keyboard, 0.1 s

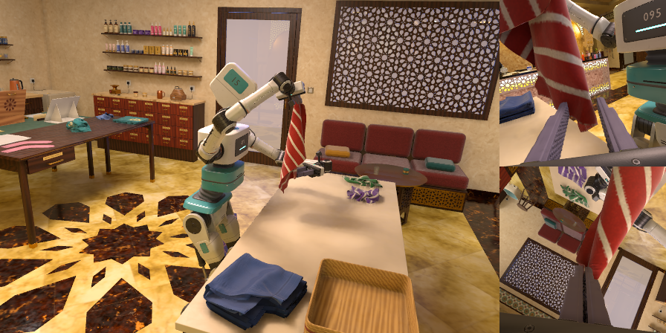R 253 213 1786, 43 40 81, -89 34 30, 2. L 280 624 1889, -80 3 -59, -59 0 81, 44. Base. Camera 857, 1 30 95, 100 -5 0

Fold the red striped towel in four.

L> d11 r2 w8
